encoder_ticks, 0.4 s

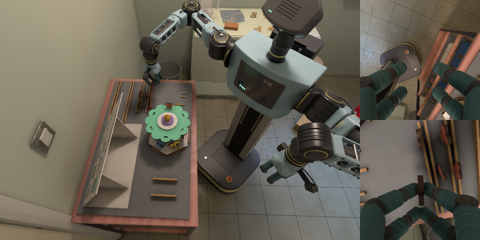R joints 86 114 -89 126 -89 83 -109, 302 -456 134, 6 3 -100, 51 -86 1, 0, tips 18 -7 129, 19 9 130, -19 5 130, -19 -4 130. L joints 115 67 -84 122 -66 109 34, 360 249 307, 0 0 -100, 91 -41 0, 33, tips 19 25 131, 19 -25 131, -19 -25 131, -19 25 131. Torso joints 734. Base. Camera 717 186 936, -37 -39 -84, -72 69 0
3028,3347,1041,3486,1032,2998,814,0,18,-7,129,19,9,130,-19,5,130,-19,-4,130,3355,2816,1087,3432,1296,3284,2438,33,19,25,131,19,-25,131,-19,-25,131,-19,25,131,734,0,0,2048

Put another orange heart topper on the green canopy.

3070,3133,1140,3518,1062,3053,1197,0,18,15,116,19,-26,106,-19,-28,105,-19,28,104,3354,2818,1086,3434,1295,3283,2439,33,19,24,131,19,-25,131,-19,-25,131,-19,24,130,735,0,0,2048
